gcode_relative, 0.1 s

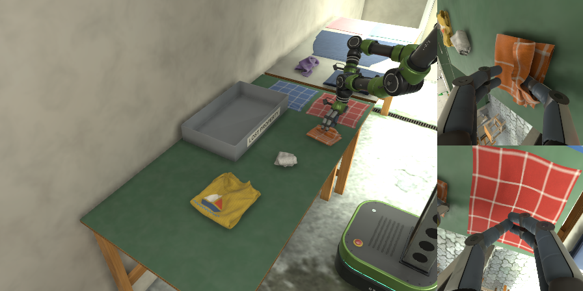R 487 -206 103, 8 16 -98, 36 -92 -12, 0, tips 0 -4 143, 12 5 146, -12 4 146. L 451 52 35, 11 70 -71, -11 -70 -71, 30, tips 0 25 146, 12 -22 147, -12 -22 146. Base. Camera 50 1399 1004, 49 -61 -62, -80 -60 -4

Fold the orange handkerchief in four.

T2 G91 G1 X0.5 Y0.3 Z1.6 A0.0 B0.0 C0.0 S40.8
